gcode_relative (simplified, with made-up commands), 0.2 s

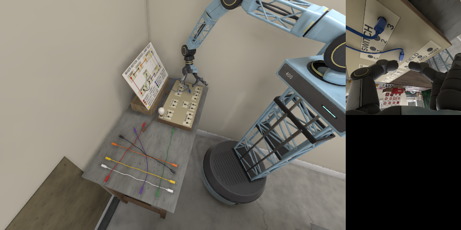R 389 -534 887, -4 44 -90, -100 4 7, 23, tips 0 -24 158, 30 125 157, 0 22 160, -30 125 157. Base. Camera 820 333 1732, -20 -58 -79, -96 26 6

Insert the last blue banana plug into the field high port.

G91 G1 X1.0 Y3.9 Z-19.2 A0.0 B0.1 C-4.0 S22.9
